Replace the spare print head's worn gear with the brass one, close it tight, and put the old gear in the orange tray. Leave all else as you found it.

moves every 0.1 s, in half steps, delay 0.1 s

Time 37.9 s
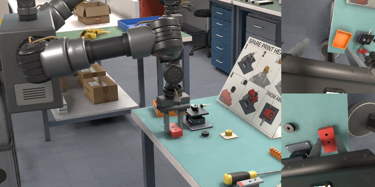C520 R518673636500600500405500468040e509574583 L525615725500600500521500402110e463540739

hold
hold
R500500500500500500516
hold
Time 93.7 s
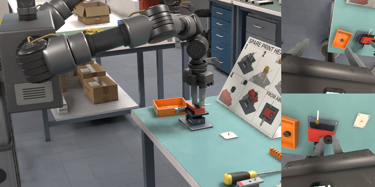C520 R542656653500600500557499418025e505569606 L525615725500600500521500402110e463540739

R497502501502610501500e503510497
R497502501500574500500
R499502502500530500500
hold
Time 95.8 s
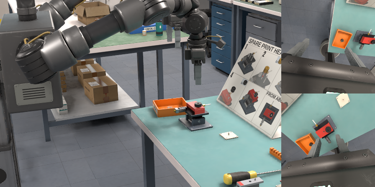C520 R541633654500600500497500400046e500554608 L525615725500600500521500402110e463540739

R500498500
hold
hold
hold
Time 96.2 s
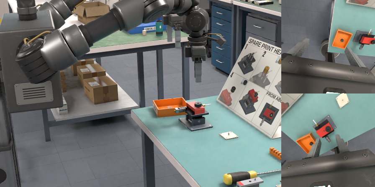C520 R541631654500600500496500400046e499553608 L525615725500600500521500402110e463540739

hold
hold
hold
hold
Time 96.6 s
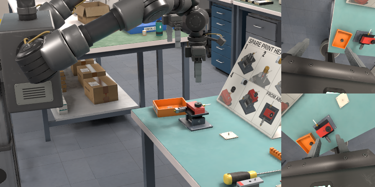C520 R541631654500600500496500400046e499553608 L525615725500600500521500402110e463540739

hold
hold
hold
hold
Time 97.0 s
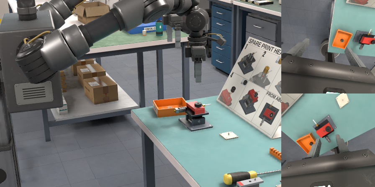C520 R541631654500600500496500400046e499553608 L525615725500600500521500402110e463540739

done
